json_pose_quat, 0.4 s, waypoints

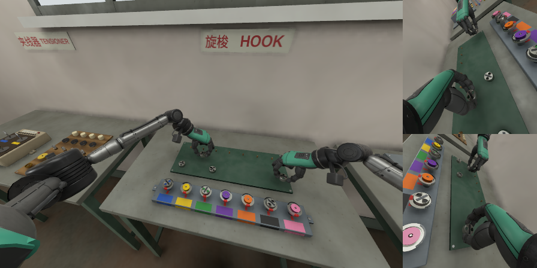R 502 -212 56, 1 1 -100, 49 87 1, 23, tips 15 28 124, 24 65 125, 6 67 125, -10 40 61, -21 40 55. L 560 117 57, 1 -1 -100, -27 96 -1, 23, tips 15 -29 124, 24 -66 125, 7 -67 125, -10 -40 61, -21 -39 55. Base. Camera 127 19 524, 76 18 -62, 21 -98 -2
{"right": {"position": [0.502, -0.212, 0.056], "rotation": [0.002, 0.255, 0.967, 0.006], "gripper": 0.023, "thumb": [0.015, 0.028, 0.124], "index": [0.024, 0.065, 0.125], "middle": [0.006, 0.067, 0.125], "ring": [-0.010, 0.040, 0.061], "little": [-0.021, 0.040, 0.055]}, "left": {"position": [0.560, 0.117, 0.057], "rotation": [0.005, -0.135, 0.991, -0.006], "gripper": 0.023, "thumb": [0.015, -0.029, 0.124], "index": [0.024, -0.066, 0.125], "middle": [0.007, -0.067, 0.125], "ring": [-0.010, -0.040, 0.061], "little": [-0.021, -0.039, 0.055]}, "base": [0.000, 0.000, 0.000]}

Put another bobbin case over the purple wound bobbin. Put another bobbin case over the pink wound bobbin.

{"right": {"position": [0.452, -0.219, 0.085], "rotation": [0.031, 0.114, 0.991, 0.062], "gripper": 0.008, "thumb": [0.016, 0.039, 0.121], "index": [0.023, 0.061, 0.124], "middle": [0.006, 0.061, 0.124], "ring": [-0.010, 0.041, 0.057], "little": [-0.021, 0.041, 0.051]}, "left": {"position": [0.489, 0.073, 0.084], "rotation": [0.038, -0.037, 0.997, -0.059], "gripper": 0.008, "thumb": [0.016, -0.041, 0.121], "index": [0.023, -0.059, 0.124], "middle": [0.006, -0.060, 0.123], "ring": [-0.010, -0.041, 0.057], "little": [-0.021, -0.040, 0.053]}}
